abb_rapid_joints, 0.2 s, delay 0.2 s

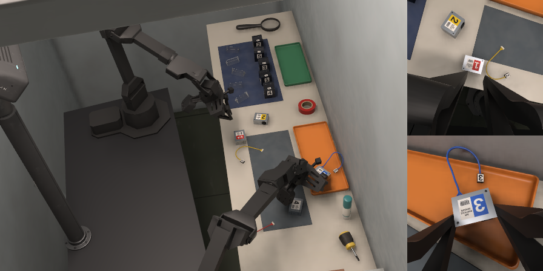R joints 45 58 45 -16 40 -155, 581 3 25, 56 31 -77, 48 -88 -1, 49. L joints 41 -6 120 -15 49 -137, 358 261 128, 35 -5 -94, -11 -99 1, 22. Camera 203 -1044 1449, 3 68 -73, 97 -19 -14
T_ROB_R: MoveAbsJ [45.2,57.8,45.2,-15.9,39.6,-154.7], vmax, fine, tool0;
T_ROB_R: g_MoveTo 48.8;
T_ROB_L: MoveAbsJ [41.2,-5.6,120.4,-14.8,48.6,-137.1], vmax, fine, tool0;
T_ROB_L: g_MoveTo 22.0;

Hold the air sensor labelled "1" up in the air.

T_ROB_R: MoveAbsJ [45.2,57.8,45.2,-16.0,39.6,-154.7], vmax, fine, tool0;
T_ROB_R: g_MoveTo 62.8;
T_ROB_L: MoveAbsJ [41.2,-5.4,121.1,-15.3,47.3,-136.8], vmax, fine, tool0;
T_ROB_L: g_MoveTo 61.8;
